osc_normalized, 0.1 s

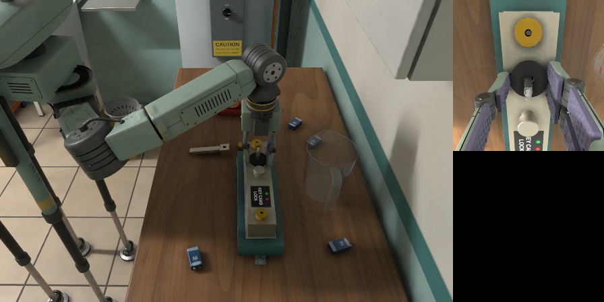R 735 -122 115, 0 0 -100, 100 8 0, 41. Base. Camera 730 -742 702, -9 73 -68, 99 10 -2

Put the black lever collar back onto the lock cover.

[0.000, 0.000, 0.000, 0.000, 0.000, 0.000, 0.06, 0.000, 0.000, 0.000]
